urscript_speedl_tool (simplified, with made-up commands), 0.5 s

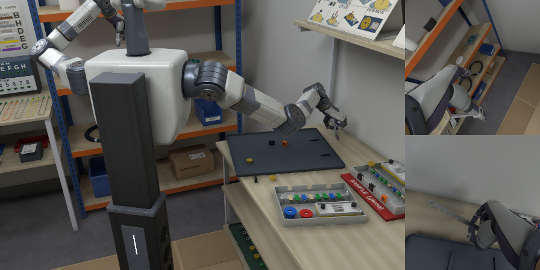R 549 755 1518, 3 99 11, 99 -1 -16, 2, tips 18 34 106, 18 57 108, 6 45 63, -11 42 56, -22 42 51. L -378 350 1724, 0 100 0, -25 0 -97, 96, tips 15 12 123, 21 -106 124, 4 -106 125, -13 -107 122, -28 -104 102. Base. Camera 814, -3 44 90, 100 6 0

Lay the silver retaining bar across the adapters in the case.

right: speedl(in_tool([-0.005, -0.014, -0.009, 0.00, 0.02, 0.00]), a=5)
right: rq_move(255)
right: set_thumb([0.000, 0.000, 0.000])
right: set_index([0.000, 0.000, 0.000])
right: set_middle([0.000, 0.000, 0.000])
right: set_ring([0.000, 0.000, 0.000])
right: set_little([0.000, 0.000, 0.000])
left: speedl(in_tool([0.000, 0.000, 0.000, 0.00, 0.00, 0.00]), a=5)
left: rq_move(0)
left: set_thumb([0.000, 0.000, 0.000])
left: set_index([0.000, 0.000, 0.000])
left: set_middle([0.000, 0.000, 0.000])
left: set_ring([0.000, 0.000, 0.000])
left: set_little([0.000, 0.000, 0.000])
set_base([0.000, 0.000, 0.000])
